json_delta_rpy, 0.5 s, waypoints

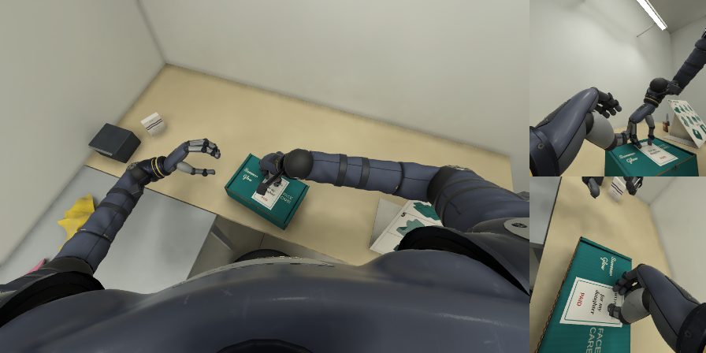R 403 -66 101, -10 -8 -99, 85 51 -13, 25, tips 15 26 124, 21 65 125, 4 66 125, -13 68 122, -28 70 110. L 429 105 202, -22 -92 -33, -50 40 -77, 41, tips 15 -19 124, 21 -75 125, 4 -75 125, -12 -76 122, -27 -77 109. Base. Head -7 65. Camera 110 -7 763, 42 -5 -91, -12 -99 0

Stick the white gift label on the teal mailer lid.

{"right": {"position": {"x": -18.5, "y": -20.9, "z": 7.1}, "rotation": {"roll": -0.3, "pitch": 0.5, "yaw": 0.0}, "grip": 0.29, "thumb": {"thumb_x": 0.0, "thumb_y": 0.7, "thumb_z": 0.1}, "index": {"index_x": 0.7, "index_y": 2.4, "index_z": 0.9}, "middle": {"middle_x": -0.2, "middle_y": 1.6, "middle_z": 0.8}, "little": {"little_x": 0.1, "little_y": -0.1, "little_z": 0.0}}, "left": {"position": {"x": 0.3, "y": 0.1, "z": -0.3}, "thumb": {"thumb_x": 0.1, "thumb_y": 0.1, "thumb_z": 0.0}, "index": {"index_x": 0.0, "index_y": -0.1, "index_z": 0.0}, "middle": {"middle_x": 0.0, "middle_y": -0.1, "middle_z": 0.0}, "ring": {"ring_x": 0.0, "ring_y": -0.1, "ring_z": 0.0}, "little": {"little_x": 0.0, "little_y": -0.2, "little_z": 0.0}}}
